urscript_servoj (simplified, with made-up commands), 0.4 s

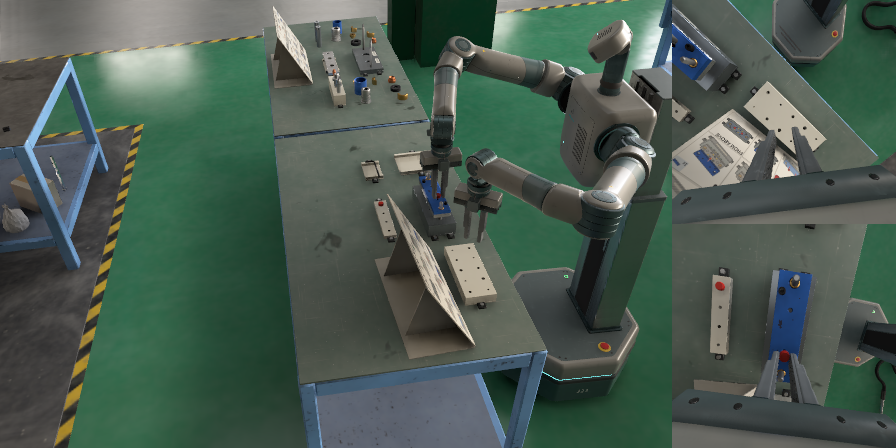R joints 111 7 -112 90 -68 72 -17, 590 45 128, 0 0 -100, -100 -5 0, 18. L joints 110 55 -104 114 -79 88 -68, 543 312 161, 0 0 -100, -82 57 0, 30. Torso joints 678. Base. Camera 1010 1671 1360, -3 -78 -63, -100 8 -5
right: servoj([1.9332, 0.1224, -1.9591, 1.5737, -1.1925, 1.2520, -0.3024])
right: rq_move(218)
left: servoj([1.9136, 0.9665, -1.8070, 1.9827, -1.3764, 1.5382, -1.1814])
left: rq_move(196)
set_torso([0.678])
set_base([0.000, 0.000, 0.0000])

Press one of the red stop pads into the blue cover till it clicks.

right: servoj([1.9270, 0.1263, -1.9640, 1.5774, -1.1995, 1.2461, -0.3026])
right: rq_move(255)
